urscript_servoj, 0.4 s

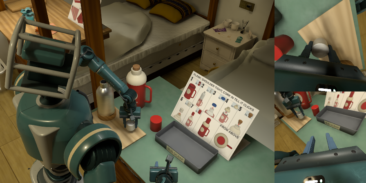R joints -32 44 8 127 79 -41 -47, 355 -223 148, 58 64 -51, 75 -67 1, 38. L joints 88 24 -126 90 -92 53 -66, 452 126 53, 0 -1 -100, -73 68 -1, 49. Torso joints 489. Base. Camera -194 -727 1156, 49 60 -63, 77 -63 0
servoj([-0.5635, 0.7599, 0.1408, 2.2191, 1.3793, -0.7206, -0.8134]) # right
rq_move(167) # right
servoj([1.5322, 0.4230, -2.1928, 1.5671, -1.6085, 0.9241, -1.1556]) # left
rq_move(140) # left
set_torso([0.489])
set_base([0.000, 0.000, 0.0000])

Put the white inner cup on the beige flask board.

servoj([-0.5620, 0.7585, 0.1378, 2.2159, 1.3800, -0.7194, -0.8168]) # right
servoj([1.4760, 0.4025, -2.2000, 1.5152, -1.6343, 0.8914, -1.1638]) # left
rq_move(163) # left
set_base([0.000, 0.000, -0.0001])
